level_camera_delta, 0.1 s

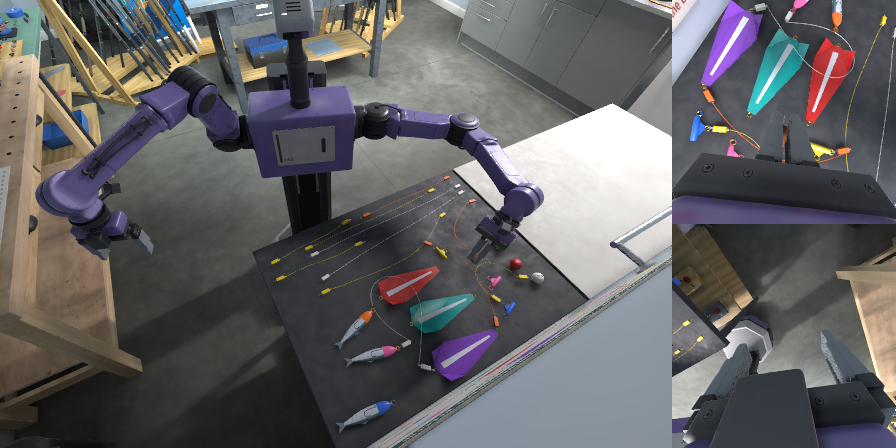R -510 661 400, 0 100 0, -99 0 -14, 94. L 415 804 466, -44 81 -39, -67 0 74, 11. Base. Camera 934, 0 81 59, 100 -1 0

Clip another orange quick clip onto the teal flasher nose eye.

R500500500 L546557467500489499489 B500500500
